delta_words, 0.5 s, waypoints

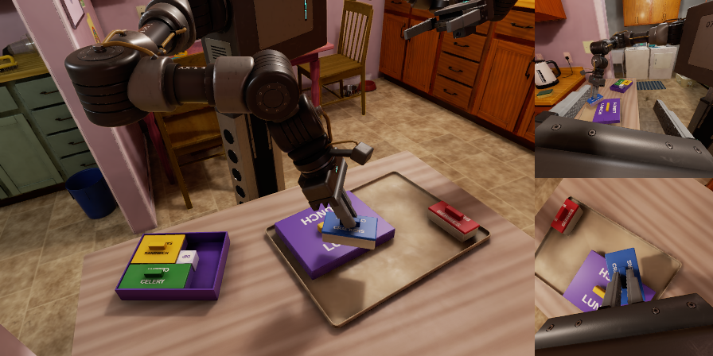R 100 435 438, 41 90 -13, -31 0 -95, 11. L 333 214 771, -90 12 -43, -38 29 88, 110. Camera 562, -7 60 80, 99 12 0

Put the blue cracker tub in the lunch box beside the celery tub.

R left 133 down 1 near 8 cw 35 close 11 L right 0
